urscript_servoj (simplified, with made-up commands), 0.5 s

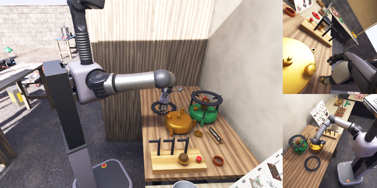R joints 103 40 57 92 108 102 12, 431 -211 128, 0 0 -100, -83 -55 0, 45, tips 12 11 105, 20 68 105, 5 68 105, -8 34 55. Torso joints 810. Base. Camera -122 -831 697, 46 75 -48, 85 -53 -1
servoj([1.8008, 0.7002, 0.9990, 1.5981, 1.8834, 1.7792, 0.2105])
rq_move(113)
set_thumb([0.012, 0.011, 0.105])
set_index([0.020, 0.068, 0.105])
set_middle([0.005, 0.068, 0.105])
set_ring([-0.008, 0.034, 0.055])
set_torso([0.810])
set_base([0.000, 0.000, 0.0000])

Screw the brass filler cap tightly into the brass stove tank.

servoj([1.9272, 0.7052, 0.8777, 1.8579, 1.5198, 1.6771, -0.2998])
set_thumb([0.013, 0.011, 0.105])
set_ring([-0.008, 0.033, 0.056])
set_base([0.000, 0.000, 0.0004])
